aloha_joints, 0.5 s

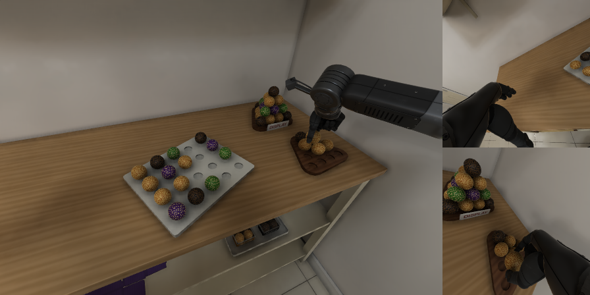R joints 125 62 -116 94 66 -87 88, 543 -450 104, 0 0 -100, 54 -84 0, 25, tips 15 18 125, 15 71 125, 7 45 62, -10 43 56, -22 41 51. L joints 149 68 -92 136 100 -111 91, 318 282 243, 0 0 -100, -88 -48 0, 96, tips 15 12 123, 21 -106 124, 4 -106 125, -13 -107 122, -28 -104 102. Torso joints 215. Base. Head -15 33. Camera 139 -23 452, 74 -21 -63, -25 -97 3
[2.599, 1.186, -1.606, 2.380, 1.737, -1.935, 1.592, 1.00, 0.015, 0.012, 0.123, 0.021, -0.106, 0.124, 0.004, -0.106, 0.125, -0.013, -0.107, 0.122, -0.028, -0.104, 0.102, 2.180, 1.075, -2.018, 1.644, 1.149, -1.512, 1.544, 0.26, 0.015, 0.018, 0.125, 0.015, 0.071, 0.125, 0.007, 0.045, 0.062, -0.010, 0.043, 0.056, -0.022, 0.041, 0.051, 0.215, 0.000, 0.000, 0.000, -0.255, 0.570]

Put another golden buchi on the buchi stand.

[2.601, 1.186, -1.604, 2.378, 1.739, -1.937, 1.591, 1.00, 0.015, 0.012, 0.123, 0.021, -0.106, 0.124, 0.004, -0.106, 0.125, -0.013, -0.107, 0.122, -0.028, -0.104, 0.102, 2.125, 1.174, -2.055, 1.548, 1.091, -1.529, 1.642, 0.11, 0.015, 0.027, 0.123, 0.016, 0.062, 0.124, 0.007, 0.045, 0.062, -0.010, 0.043, 0.056, -0.021, 0.041, 0.051, 0.214, 0.000, 0.000, 0.000, -0.257, 0.570]
